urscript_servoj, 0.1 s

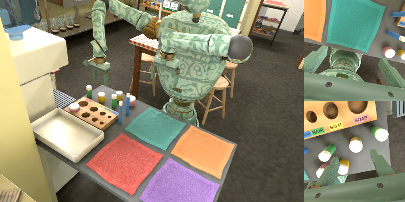R joints -20 115 3 125 110 -61 60, 376 -386 144, 3 3 -100, -4 -100 -3, 66. L joints 123 11 -98 114 -98 93 -108, 348 -14 277, 0 0 -100, 0 -100 0, 110. Torso joints 279. Base. Camera 1213 346 816, -74 -35 -58, -49 86 11
servoj([-0.3478, 2.0071, 0.0574, 2.1767, 1.9156, -1.0706, 1.0445]) # right
rq_move(102) # right
servoj([2.1530, 0.1835, -1.7133, 1.9940, -1.7066, 1.6193, -1.8814]) # left
rq_move(0) # left
set_torso([0.279])
set_base([0.000, 0.000, 0.0000])

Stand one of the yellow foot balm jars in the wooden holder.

servoj([-0.3412, 2.0018, 0.0502, 2.1758, 1.9147, -1.0725, 1.0401]) # right
set_base([0.000, 0.000, -0.0005])
